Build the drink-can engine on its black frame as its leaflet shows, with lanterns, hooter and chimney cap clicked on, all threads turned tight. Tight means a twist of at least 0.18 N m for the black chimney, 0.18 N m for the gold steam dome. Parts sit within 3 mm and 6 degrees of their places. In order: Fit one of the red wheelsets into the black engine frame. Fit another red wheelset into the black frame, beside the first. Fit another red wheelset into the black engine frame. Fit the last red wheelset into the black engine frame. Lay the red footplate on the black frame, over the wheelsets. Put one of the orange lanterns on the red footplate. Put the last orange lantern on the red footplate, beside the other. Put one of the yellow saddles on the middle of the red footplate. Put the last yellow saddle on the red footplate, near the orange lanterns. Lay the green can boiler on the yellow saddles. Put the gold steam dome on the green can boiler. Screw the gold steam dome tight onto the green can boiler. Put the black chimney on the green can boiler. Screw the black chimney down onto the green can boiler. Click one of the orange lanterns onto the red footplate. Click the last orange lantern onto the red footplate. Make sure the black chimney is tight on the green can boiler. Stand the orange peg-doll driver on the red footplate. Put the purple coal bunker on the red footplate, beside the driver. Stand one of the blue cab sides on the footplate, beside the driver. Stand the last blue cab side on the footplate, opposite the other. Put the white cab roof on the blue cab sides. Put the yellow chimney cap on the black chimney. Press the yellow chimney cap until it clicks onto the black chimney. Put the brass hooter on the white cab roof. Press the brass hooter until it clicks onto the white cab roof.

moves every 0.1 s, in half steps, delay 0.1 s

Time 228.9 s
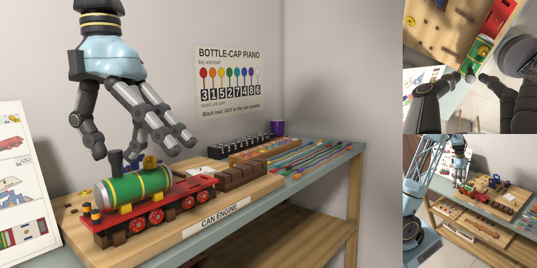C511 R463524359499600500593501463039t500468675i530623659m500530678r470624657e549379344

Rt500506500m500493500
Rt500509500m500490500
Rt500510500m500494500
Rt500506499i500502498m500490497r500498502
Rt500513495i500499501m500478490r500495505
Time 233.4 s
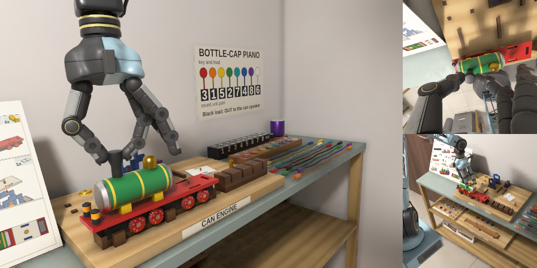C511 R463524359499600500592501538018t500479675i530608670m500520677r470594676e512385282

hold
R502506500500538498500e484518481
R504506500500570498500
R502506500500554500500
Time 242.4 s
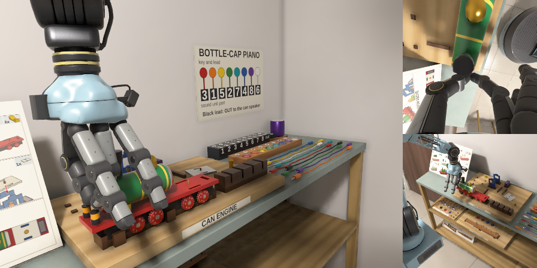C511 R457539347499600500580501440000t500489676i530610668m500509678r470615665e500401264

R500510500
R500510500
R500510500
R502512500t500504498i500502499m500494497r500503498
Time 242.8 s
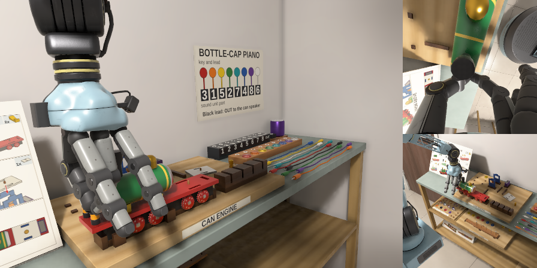C511 R457541347499600500580501440000t500489675i530610668m500509678r470615665e499403265

R502516502i500504498r500504497
R500518500i500504497m500493498r500504497
R500518500i500503497m500493498
R500514500t500504499i500503498r500502498
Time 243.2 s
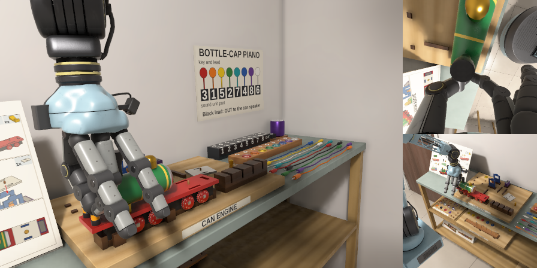C511 R457541347498600500580501440000t500490675i530614666m500510677r470618663e499403265

R502502500
R502488500
R502476500t500505499i500500499m500492498
R502468500i500502498
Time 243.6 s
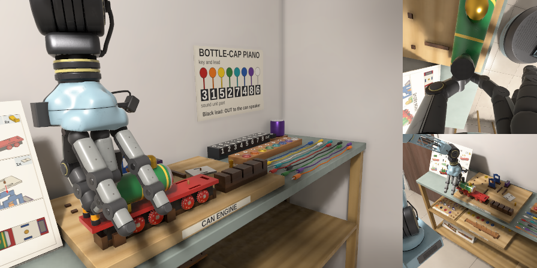C511 R457540347499600500580501440000t500490675i530617664m500509677r470616664e500402265

R500478500t500506498i500500499m500491497
Ri500499501m500490496r500503497
Rt500507497i500497502m500489495
Rt500508497i500497502m500488495r500503498
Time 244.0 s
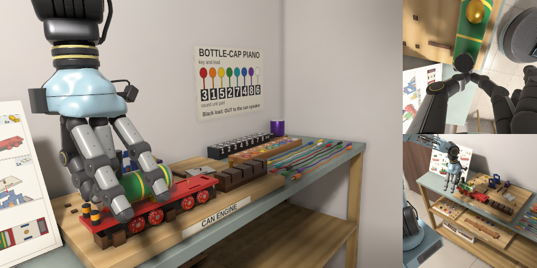C511 R457536347499600500580501440000t500490676i530617663m500509678r470615665e501400264

R502494502500498500500r500505496
R502470502500494500500t500501498i500502499m500496497
R502442504500490500500t500487500i500507495m500511500r500505496e519470490
R509422517500482500500t500480500i500509493m500521500r500505496e526460498
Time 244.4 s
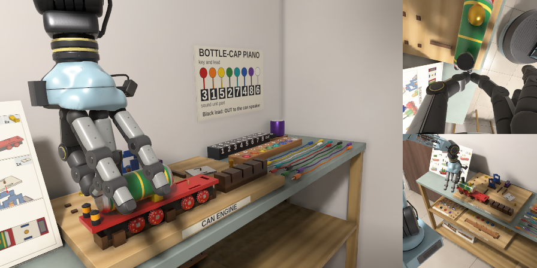C511 R457532347498600500582501442000t500489675i530616664m500509678r470616664e502398264

R517418533500478500500t500479501i500508494m500520501r500505496
R522430548500478500500r500505495
R524452550500480500500t500493500r500504496
R517488539500484498500t500498500m500501500r500504496
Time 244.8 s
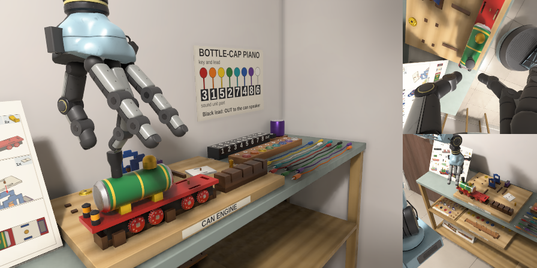C511 R461516355498600500590502456037t500469676i530625657m500529678r470621660e508389266

R510516525500490498500r500503497
R505520512
hold
Rr500503497
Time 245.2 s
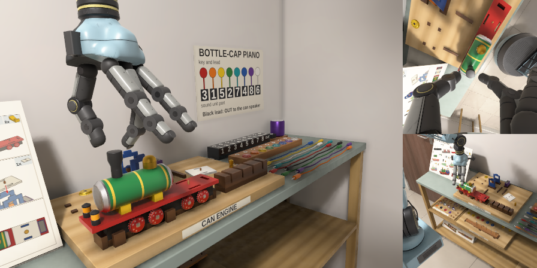C511 R463518359499600500592501462039t500468676i530625657m500530678r470619662e508389272

Rr500503497
R500502500r500506495
R500512500r500507494
R500524498r500507493
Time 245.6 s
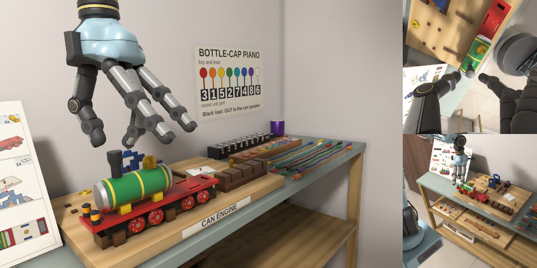C511 R463518359499600500592501461039t500468676i530625657m500530678r470620661e508389272

R498530498r500503497
R500528498r500502498
R500516500r500503497
Rr500504496
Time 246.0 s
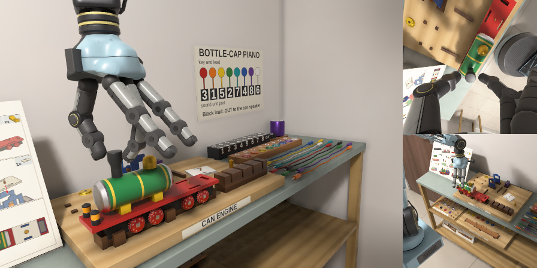C511 R463524359499600500592501461039t500468676i530625657m500530678r470622660e506392273

R500500500r500504496
R502500500
Rr500503497
hold
Rt500504500m500496500
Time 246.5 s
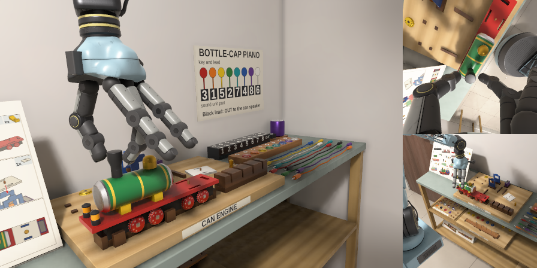C511 R463524359499600500592501461039t500468676i530625657m500530678r470621660e506392273

Rt500507500m500493500
Rt500510500m500490500
Rt500503499m500496499
Rt500511496i500496503m500483494r500501499
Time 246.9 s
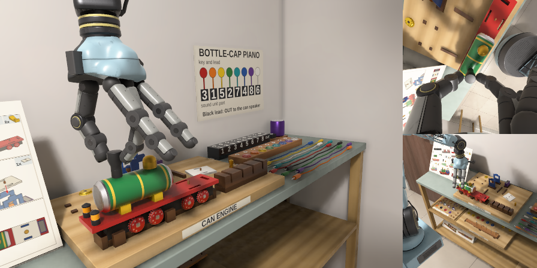C511 R463524359499600500592501461024t500475676i530625657m500523678r470621661e506392273

Rt500519492i500493506m500470486r500498501
Rt500526488i500493506m500461479r500495504
Ri500492506r500494505
R500498500500506500500t500526489i500492506m500462480r500495503
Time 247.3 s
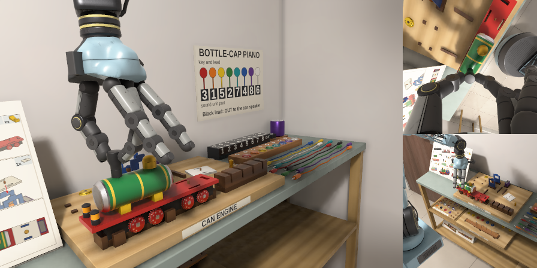C511 R463524359499600500592501461018t500478674i530618663m500520677r470614666e506392273

R500498502500514500500i500492506r500496502
R500498502500520502500t500525489i500492505r500496502
R502498502500524502500i500492505r500492505
R502500500500520500500i500492505r500492505
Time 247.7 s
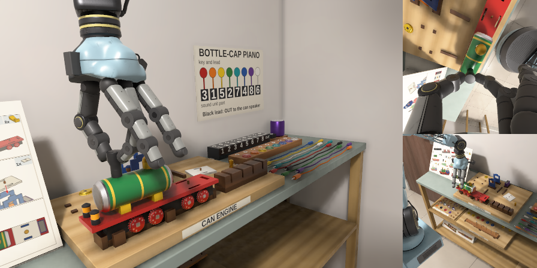C511 R463524359499600500588501452018t500479675i530608670m500520677r470608670e505393272

Ri500492504r500493504
R500500500
hold
Ri500496502r500498501
R500498500500510500500
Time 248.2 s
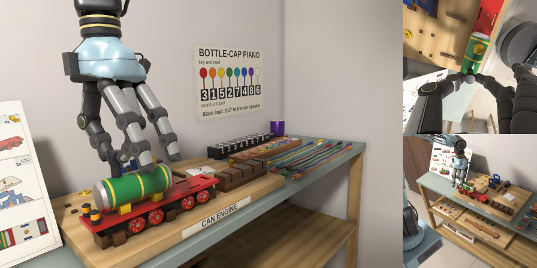C511 R463524359499600500585501447018t500479674i530599675m500520677r470600674e505393271

R500498500500526500500e493512487
R500500500500528500500
hold
hold
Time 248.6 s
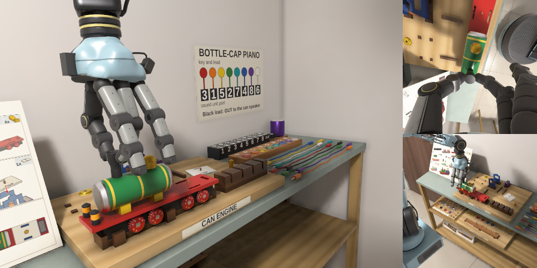C511 R463524359499600500577501436018t500479674i530595676m500520677r470599675e504395270

hold
Rt500513495m500479492r500499500
Rt500501500m500499500r500501500
Rt500499500m500501500r500501500
hold
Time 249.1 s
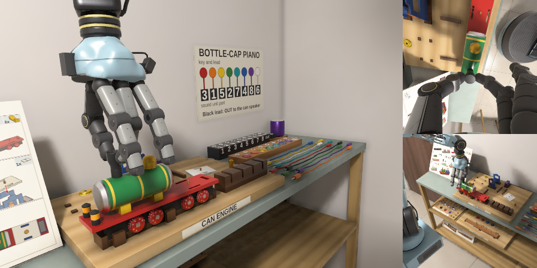C511 R463524359499600500577501436020t500478675i530595676m500521677r470598675e504395270

Rt500499500r500499500
Rt500499500m500499500
Rt500497500m500501500
Rt500496499m500502499
Rt500498499
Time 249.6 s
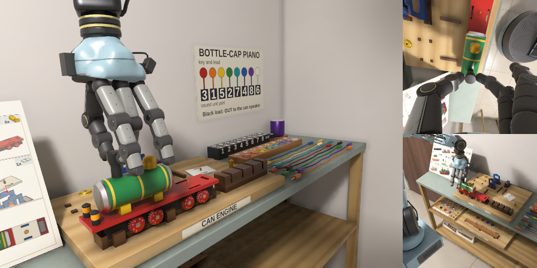C511 R463524359499600500576501435025t500475675i530595676m500523678r470598675e504395270

Rt500499500
R502484500
R502456500t500499501i500512494m500501501r500511494
R502450500t500498501i500517491r500516490
